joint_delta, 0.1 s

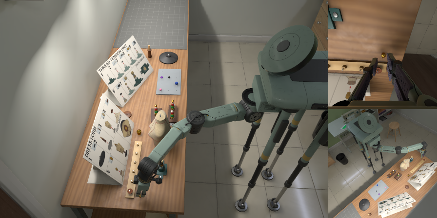R joints -21 101 -94 39 -90 89 -123, 800 459 56, 21 1 -98, -6 100 0, 24. Torso joints 568. Base. Camera 614 1053 1360, 6 -66 -75, -100 -7 -2

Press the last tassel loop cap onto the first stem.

R496488496495496489500500 B500500500
